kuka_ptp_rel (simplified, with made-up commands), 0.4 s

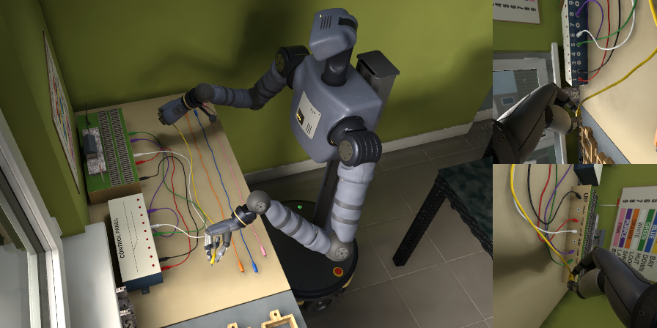R joints 8 28 -2 124 4 -82 -36, 518 -376 112, 28 -69 -67, 87 47 -12, 0, tips 14 35 124, 16 56 126, 7 45 63, -10 43 57, -22 41 51. L joints 14 26 -20 123 -3 -78 -22, 548 265 111, 42 60 -68, -83 56 -1, 0, tips 14 -36 124, 16 -57 126, 7 -45 64, -10 -43 57, -22 -41 52. Torso joints 683. Base. Camera 798 962 1413, -29 -59 -76, -92 38 5

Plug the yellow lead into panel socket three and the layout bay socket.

R: PTP_REL {A1 2.92, A2 5.13, A3 0.68, A4 -3.77, A5 16.75, A6 5.21, A7 -10.76}
R: GRIP(0.0)
R: SET_thumb({thumb_x 0.0, thumb_y 2.1, thumb_z -1.0})
R: SET_index({index_x 0.0, index_y -1.0, index_z -0.9})
R: SET_little({little_x -0.3, little_y 1.0, little_z 0.2})
L: PTP_REL {A1 5.16, A2 3.55, A3 -1.14, A4 -3.73, A5 16.64, A6 6.57, A7 -9.84}
L: GRIP(0.0)
L: SET_thumb({thumb_x 0.7, thumb_y -3.9, thumb_z -1.9})
L: SET_index({index_x 1.2, index_y 3.9, index_z -1.3})
